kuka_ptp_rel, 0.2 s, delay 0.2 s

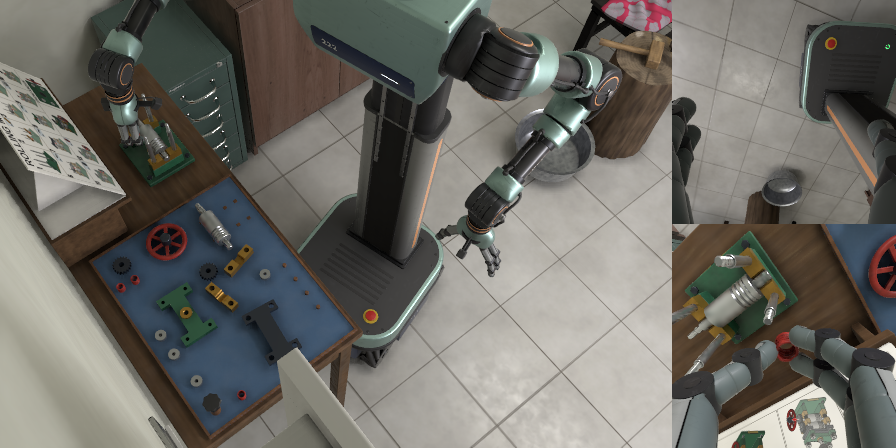R joints -18 58 106 54 -80 -26, 352 -463 1007, 0 -1 -100, 77 64 0, 8, tips 0 -13 145, 12 12 146, -12 12 146. L joints -57 21 118 13 -60 101, 93 310 874, 0 0 -100, 0 -100 0, 126, tips 0 75 145, 12 -74 147, -12 -74 147. Torso joints 932. Base. Camera 899 458 2446, -39 -25 -89, -58 82 2

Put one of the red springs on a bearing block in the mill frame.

R: PTP_REL {A1 -0.09, A2 0.07, A3 0.15, A4 -0.01, A5 0.02, A6 0.14}
R: GRIP(0.0)
L: PTP_REL {A1 -0.05, A2 0.11, A3 -0.04, A4 0.09, A5 0.12, A6 0.04}
SET_base({forward 19.1, left -12.7, turn_left -4.28})
